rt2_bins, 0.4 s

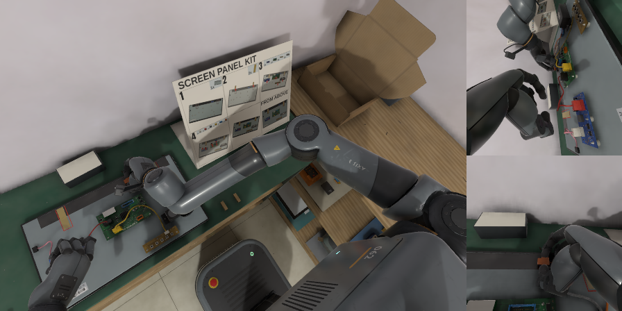R 582 223 14, 9 46 -88, 94 -33 -8, 4, tips 17 30 107, 25 57 109, 6 44 70, -13 41 63. L 457 403 98, 73 20 -66, -41 89 -19, 12, tips 17 -26 108, 26 -67 109, 6 -43 75, -13 -40 67. Base. Camera 280 196 733, 27 -38 -89, -54 -82 18

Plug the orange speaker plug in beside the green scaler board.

0 128 126 129 128 126 140 237 128 127 128 128 130 128 128 128 130 128 127 130 128 128 128 128 128 128 222 128 128 128 128 128 128 128 128 128 128 128 128 128 128 128
